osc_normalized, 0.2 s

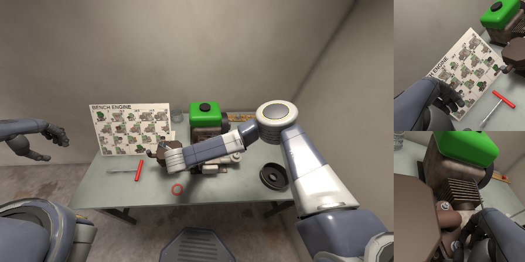R 425 50 110, 3 6 -100, 84 -55 -1, 1, tips 17 35 106, 18 59 107, 7 43 68, -10 40 61, -21 40 55. L 296 437 362, 0 -1 -100, -99 17 0, 35, tips 15 -22 124, 21 -72 126, 4 -72 125, -13 -73 121, -28 -74 110. Base. Head 5 47. Camera 111 8 678, 68 5 -73, 8 -100 0

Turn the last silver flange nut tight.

[-0.004, 0.007, 0.001, 0.022, 0.017, -0.573, 1.00, 0.000, 0.008, -0.002, 0.000, 0.000, 0.000, 0.000, 0.002, -0.009, 0.000, 0.001, -0.008, 0.003, -0.008, -0.003, -0.001, 0.002, 0.000, 0.000, 0.000, 0.000, 0.27, 0.000, 0.000, 0.000, 0.000, 0.000, 0.000, 0.000, 0.000, 0.000, 0.000, 0.000, 0.000, 0.000, 0.000, 0.000, 0.000, 0.000, 0.000, 0.000, 0.000]
